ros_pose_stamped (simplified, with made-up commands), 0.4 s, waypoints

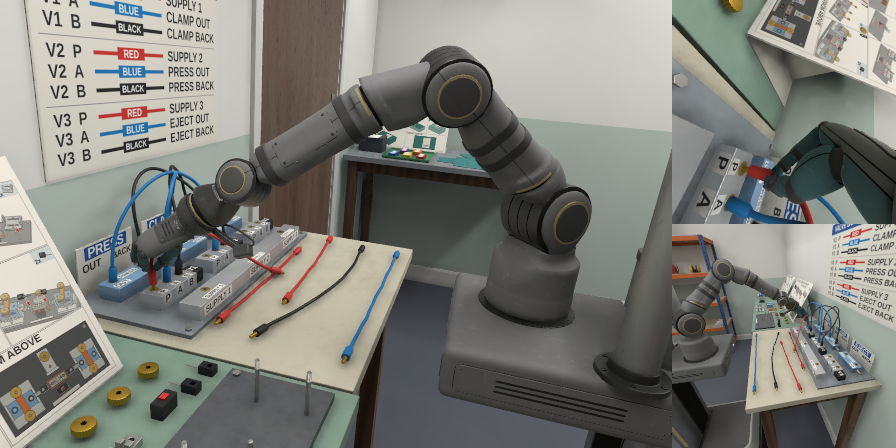R 638 185 77, 53 -41 -74, 58 81 -3, 0, tips 15 30 105, 14 45 106, 5 37 57. Base. Camera 173 791 402, 25 -92 -31, -96 -29 7
pose: {position: {x: 0.6381, y: 0.1845, z: 0.0774}, orientation: {x: 0.280, y: 0.890, z: -0.125, w: 0.337}}
gripper: {position: 0.0000}
thumb: {thumb_x: 0.0150, thumb_y: 0.0298, thumb_z: 0.1046}
index: {index_x: 0.0136, index_y: 0.0450, index_z: 0.1059}
middle: {middle_x: 0.0055, middle_y: 0.0367, middle_z: 0.0575}
base: {forward: 0.0000, left: 0.0000, turn_left: 0.000}

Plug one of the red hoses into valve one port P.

pose: {position: {x: 0.6348, y: 0.1814, z: 0.0674}, orientation: {x: 0.281, y: 0.890, z: -0.125, w: 0.336}}
thumb: {thumb_x: 0.0133, thumb_y: 0.0384, thumb_z: 0.1019}
index: {index_x: 0.0155, index_y: 0.0343, index_z: 0.1020}
middle: {middle_x: 0.0055, middle_y: 0.0367, middle_z: 0.0576}
base: {forward: 0.0003, left: 0.0000, turn_left: 0.000}
